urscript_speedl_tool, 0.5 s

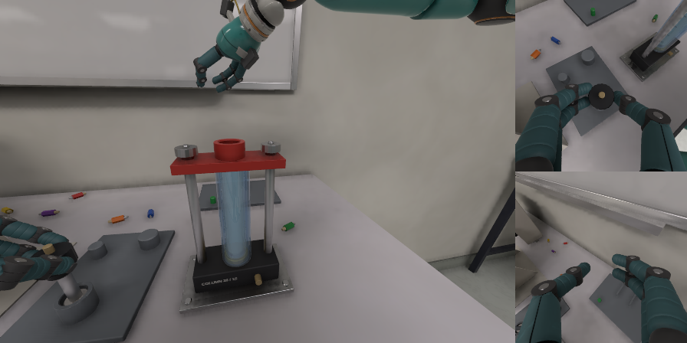R -108 -46 459, -67 53 52, 62 0 79, 31, tips 0 -24 145, 12 24 147, -12 24 146. L -245 168 160, 31 77 56, 87 0 -49, 28, tips 0 24 145, 12 -20 147, -12 -22 147. Base. Head -42 21. Camera 1058, 0 36 93, 100 0 0

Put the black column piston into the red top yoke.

speedl(in_tool([0.000, 0.000, 0.000, 0.00, 0.00, 0.00]), a=5) # right
rq_move(194) # right
set_thumb([0.000, 0.000, 0.000]) # right
set_index([0.000, 0.000, 0.000]) # right
set_middle([0.000, 0.000, 0.000]) # right
speedl(in_tool([0.078, 0.001, -0.089, 0.00, 0.00, 0.00]), a=5) # left
rq_move(228) # left
set_thumb([0.000, 0.000, 0.000]) # left
set_index([0.000, 0.000, 0.000]) # left
set_middle([0.000, 0.000, 0.000]) # left
set_base([0.000, 0.000, 0.000])
set_head([0.00, 0.00])
